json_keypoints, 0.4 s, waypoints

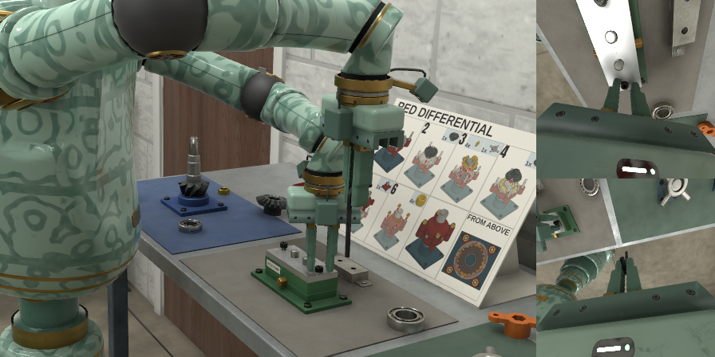R 479 -259 249, 0 1 -100, 54 -84 0, 5. L 451 -38 67, 0 -1 -100, 99 10 0, 19. Base. Camera 390 -1222 540, -2 96 -27, 100 3 3
{"right": {"points": [479.1, -260.1, 369.2, 472.4, -248.7, 249.2, 486.1, -270.2, 249.1]}, "left": {"points": [450.6, -36.9, 187.5, 469.9, -35.6, 67.4, 431.1, -39.6, 67.5]}, "base": [0.0, 0.0, 0.000]}

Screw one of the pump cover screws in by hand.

{"right": {"points": [479.3, -259.5, 368.9, 474.0, -250.3, 249.0, 485.0, -267.4, 248.9]}, "left": {"points": [448.1, -34.4, 205.4, 466.6, -29.5, 85.3, 429.3, -40.7, 85.4]}, "base": [0.3, 0.0, 0.000]}
